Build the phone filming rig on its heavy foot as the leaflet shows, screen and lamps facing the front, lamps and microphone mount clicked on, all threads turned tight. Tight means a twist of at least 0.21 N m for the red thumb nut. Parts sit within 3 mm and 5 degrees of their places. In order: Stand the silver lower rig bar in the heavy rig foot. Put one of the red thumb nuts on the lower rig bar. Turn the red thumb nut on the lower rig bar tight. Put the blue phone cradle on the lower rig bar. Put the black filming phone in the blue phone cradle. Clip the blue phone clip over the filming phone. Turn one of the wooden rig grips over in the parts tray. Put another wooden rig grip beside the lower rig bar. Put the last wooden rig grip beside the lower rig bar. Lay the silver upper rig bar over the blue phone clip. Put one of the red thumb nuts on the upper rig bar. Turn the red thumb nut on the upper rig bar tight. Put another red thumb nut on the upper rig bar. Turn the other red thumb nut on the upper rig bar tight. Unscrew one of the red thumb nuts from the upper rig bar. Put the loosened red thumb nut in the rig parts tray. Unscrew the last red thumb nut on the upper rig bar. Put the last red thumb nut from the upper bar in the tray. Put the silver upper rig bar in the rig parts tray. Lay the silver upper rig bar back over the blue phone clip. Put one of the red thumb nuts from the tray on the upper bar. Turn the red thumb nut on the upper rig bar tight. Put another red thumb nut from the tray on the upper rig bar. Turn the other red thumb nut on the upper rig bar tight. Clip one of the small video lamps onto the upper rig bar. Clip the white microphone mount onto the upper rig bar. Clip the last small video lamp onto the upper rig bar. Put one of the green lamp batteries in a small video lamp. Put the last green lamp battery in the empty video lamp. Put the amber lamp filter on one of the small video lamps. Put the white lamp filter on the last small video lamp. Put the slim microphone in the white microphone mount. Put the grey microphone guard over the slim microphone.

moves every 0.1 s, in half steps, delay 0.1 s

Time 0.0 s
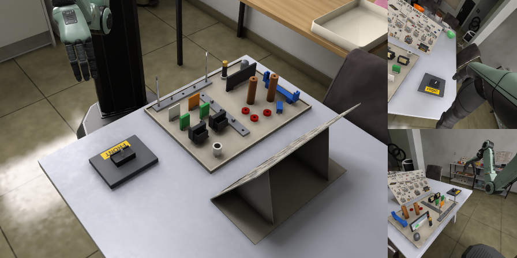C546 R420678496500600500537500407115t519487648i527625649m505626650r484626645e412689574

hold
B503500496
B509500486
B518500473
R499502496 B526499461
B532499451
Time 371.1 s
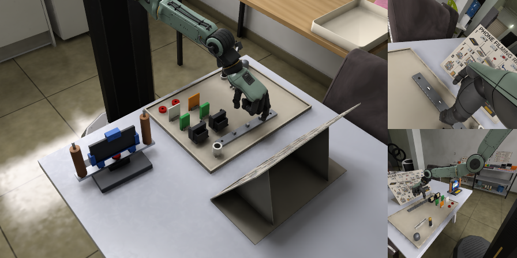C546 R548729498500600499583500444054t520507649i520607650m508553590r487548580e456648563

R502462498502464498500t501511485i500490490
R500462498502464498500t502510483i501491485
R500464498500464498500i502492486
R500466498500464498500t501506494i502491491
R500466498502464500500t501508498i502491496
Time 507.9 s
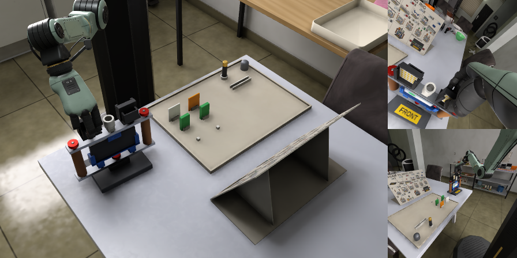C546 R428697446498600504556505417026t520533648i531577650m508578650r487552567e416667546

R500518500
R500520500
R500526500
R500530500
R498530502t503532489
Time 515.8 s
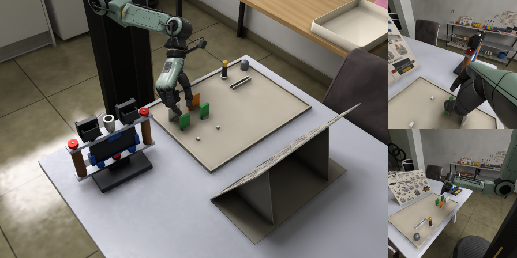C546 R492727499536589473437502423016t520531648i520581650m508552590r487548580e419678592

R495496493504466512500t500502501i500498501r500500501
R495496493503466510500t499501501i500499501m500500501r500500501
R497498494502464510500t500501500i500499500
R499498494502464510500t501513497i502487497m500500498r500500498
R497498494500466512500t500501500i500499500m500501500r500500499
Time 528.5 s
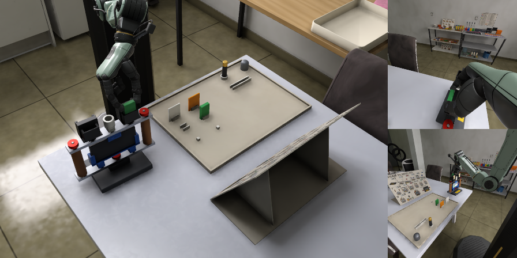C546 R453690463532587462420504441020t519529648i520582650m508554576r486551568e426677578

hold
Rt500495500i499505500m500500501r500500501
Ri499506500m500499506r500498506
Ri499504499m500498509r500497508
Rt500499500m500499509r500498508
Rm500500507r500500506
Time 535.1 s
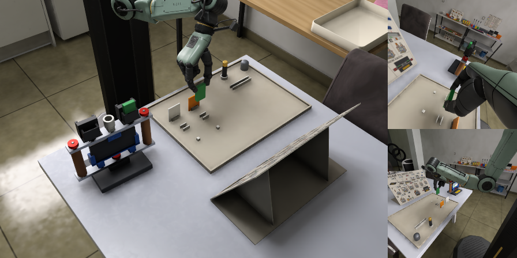C546 R505706505519597482423504436018t519531649i520581650m508554575r486552567e443675578

R454428436498502500500
R447434433
R441440432498502502500
R439446430
R435450431498502500500
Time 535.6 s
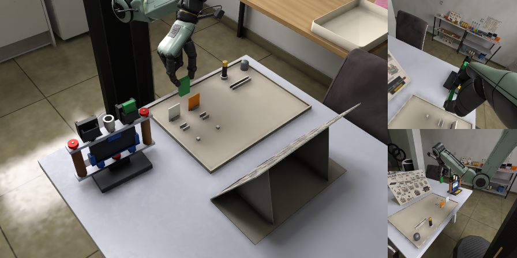C546 R491687487519597482422504437018t519531649i520581650m508554575r486552567e445673570

R431454434498504500500
R425458435
R423460435
R420464437500502500500
R416468440
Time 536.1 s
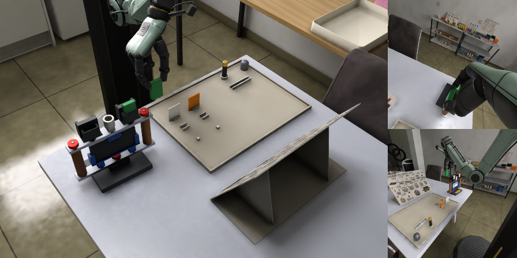C546 R471674468519597482421504438018t519531649i520581650m508554575r486552567e443670558

R414472442498504500500
R411476445
R407482449
R406490452498502502500
R407502458498504502500
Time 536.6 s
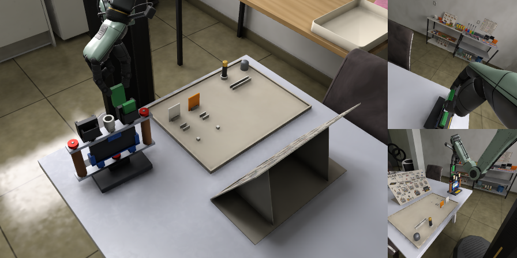C546 R447667453519596482420504440018t519531649i520581650m508554575r486552567e436667547

R422522467
R442536478498502500500
R470538488
R491532497
R502520502
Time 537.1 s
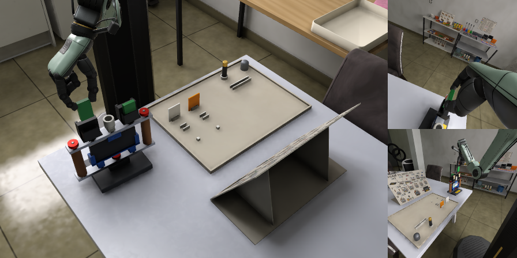C546 R428673444518596481419504441018t519531649i520581650m508554575r486552567e428667546

hold
hold
hold
R500502502502502500500
R500506502502506500500
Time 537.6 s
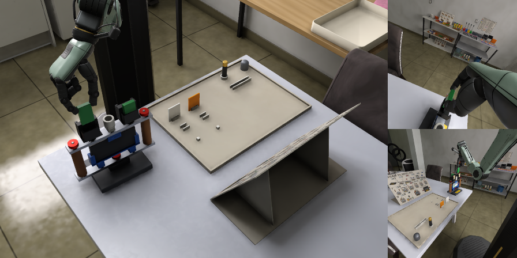C546 R428676445518596481419503442018t519531649i520581650m508554575r486552567e428668548

R500510500
R500512500
R500514500
R500516502
R500526502
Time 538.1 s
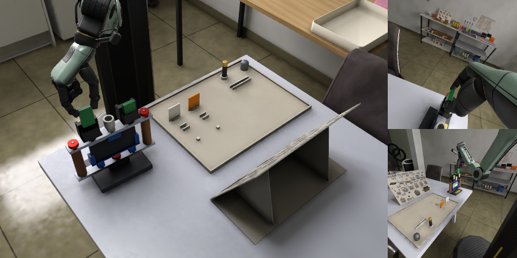C546 R428679445518597481417504444018t519531649i520581650m508554575r486552567e428668548

R500536500
R500540500
R500538500
R500528500
R500516500
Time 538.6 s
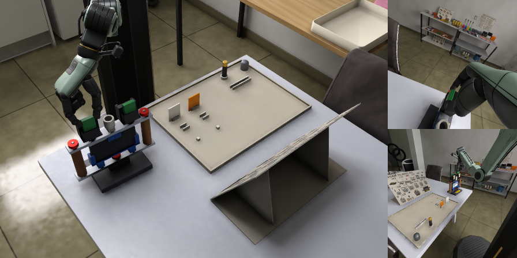C546 R428689445518597481418504444018t519531649i520581650m508554575r486552567e427670552

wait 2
Rt501509498i501492498
R500502500t500503500i500497500
Rt500499500i500501500
hold
Rt500499500
Rt500499500i500501500
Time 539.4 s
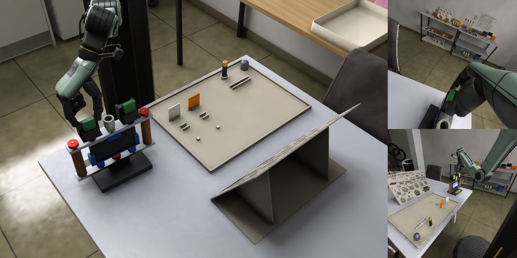C546 R428690445518597481417504444020t519529649i520583650m508554575r486552567e427671553

Rt500497500i500503500
Rt500493500i499507500m500499504r500498504
Rt500491500i499509500m500498508r500498506
Rt500491500i500509500m500498509r500499506
Rm499500508r500499507
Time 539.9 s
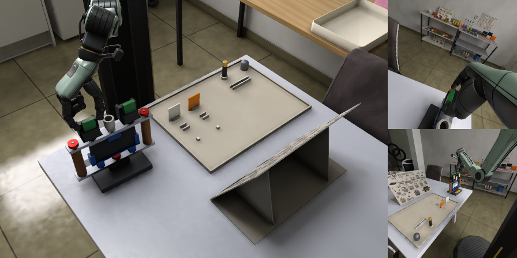C546 R428690445518597481417504444032t519521649i519591650m508552581r487550572e427671553

Rm499500506r500499506
Rr500498505
Rm500500502
R500496500
R500478500
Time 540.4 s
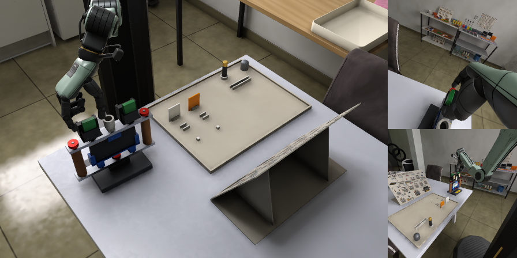C546 R428690445518597481417504444038t519517649i520595650m508552589r487548579e427671553

R503460504
R522452525498500498500
R542456548495498497500
R559474568495498497500
R569494581495498497500
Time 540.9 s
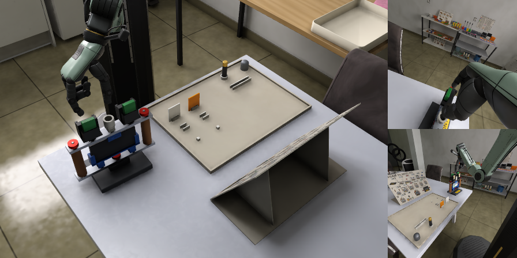C546 R434679452519596478418503443038t519517649i520595650m508552589r487548580e429671554

R571508582495496497500
R571516580495496495500
R571522580495498495500
R569526581495498495500
R569530581495496495500
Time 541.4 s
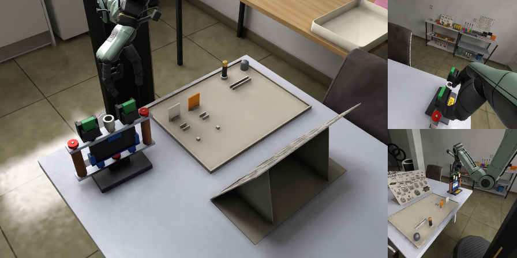C546 R454682474523594473419503441038t519517649i520595650m508552589r487548580e430676573

R569534581495496495500
R569538579495496495500
R568540577495496495500
R566542577497496494500
R566546575497496494500
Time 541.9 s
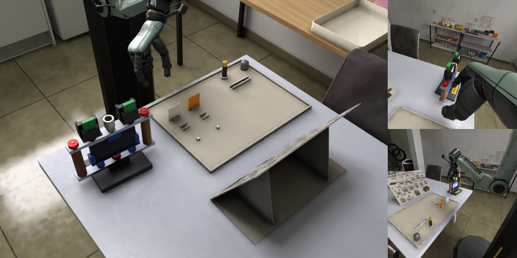C546 R473692495527591468421502439038t519517649i520595650m508552589r487548580e423678588

R564552573497496494500
R561556572495496495500
R559562570497498494500
R559568566497498494500
R554576561497496496500
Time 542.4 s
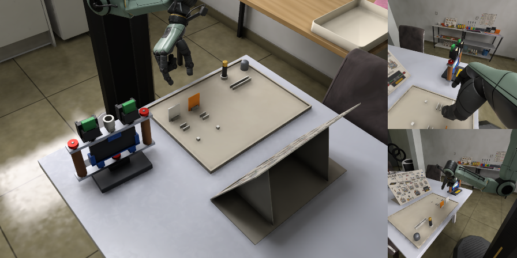C546 R490706515531588463422502438038t519517649i520595650m508552589r487548580e418678592

R545582554497496496500
R532580540
R520574525502498498500
R510556513
R503536506
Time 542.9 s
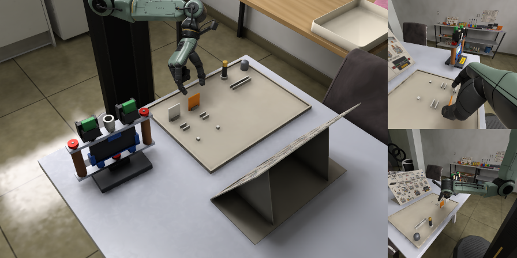C546 R500727526533586462423501437038t519517649i520595650m508552589r487548580e419678591

R500518502
hold
hold
hold
R500516498
R500530498
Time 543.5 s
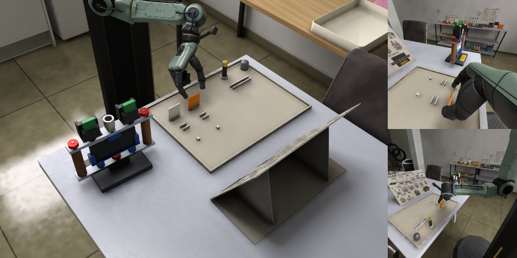C546 R500730526534586462423502436038t519517649i520595650m508552589r487548580e419678591

R500528498
R500520500
hold
R500502500
hold
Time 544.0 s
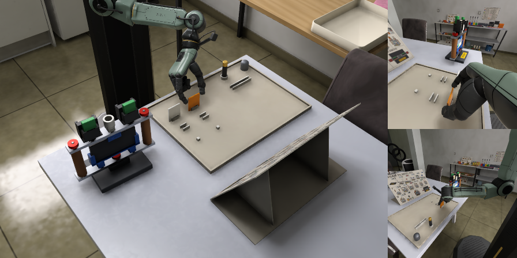C546 R500736526534586462423502436038t519517649i520595650m508552589r487548580e419678591

hold
Rt500502500i500498500
Rt500505500i500495500
hold
Rt500504500i500495500
Rt500504500i500495500
Rt500504500i500495500
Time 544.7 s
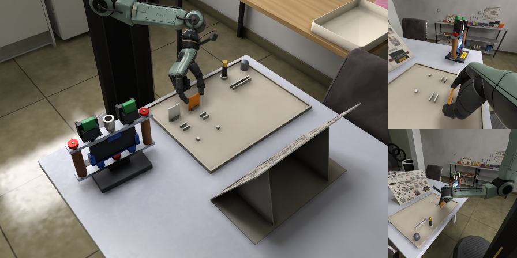C546 R500736526534586463423502436031t519522649i520590650m508552589r487548580e419678591

Rt501501500i500499500
Rt501504499i501495499m500500499r500501499
Rt501507499i501492499m500500496r500500496
Rt500507499
Rt500508499i500492499m500500496r500500496
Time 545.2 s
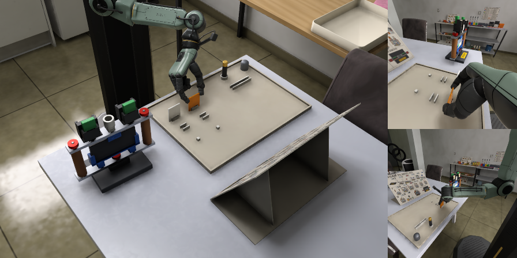C546 R500736526534586463423502436028t520523649i520588650m508552587r487548577e419678591

Rm500500496r500500497
Rm500500496r500500497
R500496500m500500496r500501497
R500480500
R498458498m500500496r500501497
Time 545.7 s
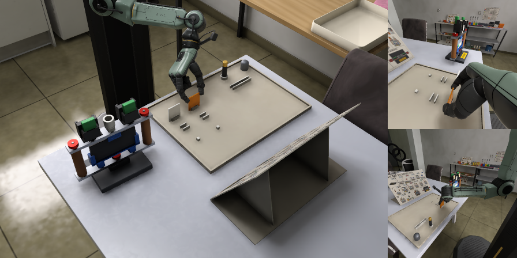C546 R500736526534586463423502436028t519523649i519588650m508552580r487549572e419678591

R493434493
R485416484m500501497r500501497
R475410471
R468412460
R461416453m500501499r500502499
